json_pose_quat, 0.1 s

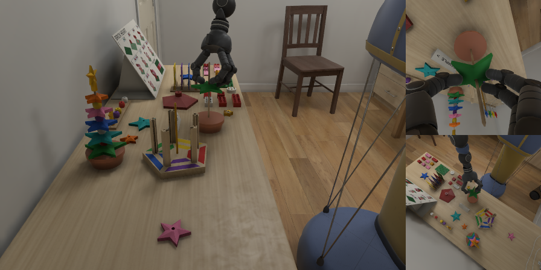R 702 -7 899, 16 46 -87, -80 57 16, 40, tips 0 -32 159, 15 33 161, -15 27 159. Camera 651 960 1245, 6 -87 -49, -100 -7 0
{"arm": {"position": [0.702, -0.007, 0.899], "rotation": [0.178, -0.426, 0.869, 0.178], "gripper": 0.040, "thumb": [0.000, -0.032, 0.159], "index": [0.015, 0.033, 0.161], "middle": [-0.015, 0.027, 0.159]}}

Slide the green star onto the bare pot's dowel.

{"arm": {"position": [0.703, -0.008, 0.869], "rotation": [0.179, -0.425, 0.869, 0.178], "gripper": 0.025, "thumb": [0.000, -0.029, 0.158], "index": [0.015, 0.027, 0.159]}}
